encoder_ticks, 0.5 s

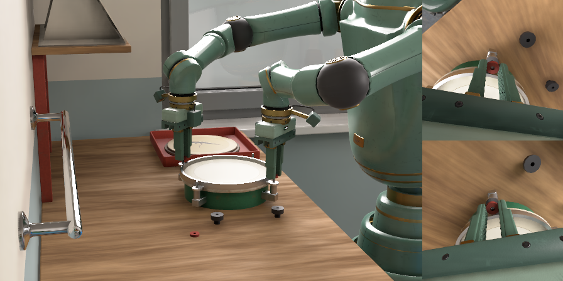R joints 90 16 -94 70 -127 97 71, 578 -87 81, 0 -1 -100, -71 -71 1, 19. L joints 89 31 -99 118 103 -98 75, 400 91 81, 1 0 -100, 70 71 1, 19. Torso joints 255. Base. Camera 859 1525 583, -20 -94 -28, -98 21 0
3076,2231,981,2846,601,3146,2853,19,3065,2395,919,3390,3215,936,2897,19,255,0,0,2048

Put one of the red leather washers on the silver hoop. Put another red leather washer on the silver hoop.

3061,2227,979,2835,596,3131,2855,13,3046,2393,913,3380,3190,946,2889,13,255,0,0,2048
